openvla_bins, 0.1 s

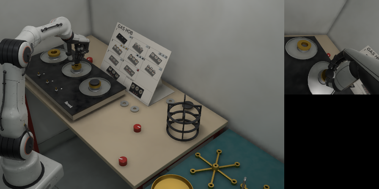R -356 -188 1984, -1 80 60, 38 -55 75, 36, tips 21 39 176, 33 95 178, 9 96 177, -14 61 79, -31 60 72. Base. Camera 1187, 0 -79 -61

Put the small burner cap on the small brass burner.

128 129 129 128 128 128 39 128 128 128 128 128 128 128 128 128 128 128 128 128 128 128 128 128 128
